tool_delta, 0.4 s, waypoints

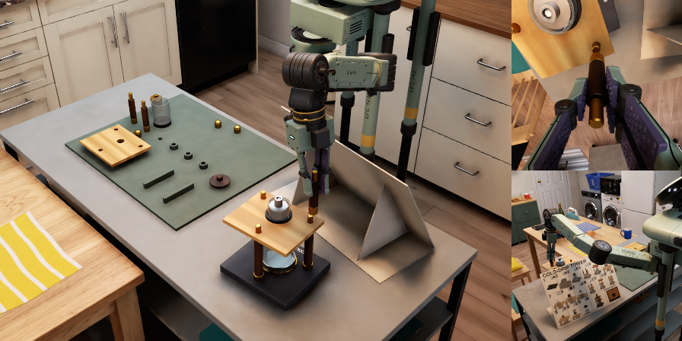R 115 760 1003, 10 98 -18, 88 0 48, 18. Base. Camera 1828, -1 58 81, 100 1 0

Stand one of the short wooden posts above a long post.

R509499507501499500491 B500500500
